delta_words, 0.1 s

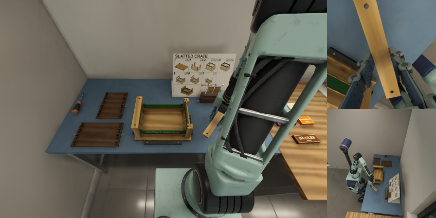R 282 567 355, 0 100 0, 76 0 -65, 33. Base. Head 0 53. Camera 688, 0 79 61, 100 0 0

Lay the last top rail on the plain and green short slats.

R left 38 up 22 away 8 ccw 18 close 33 B500500500
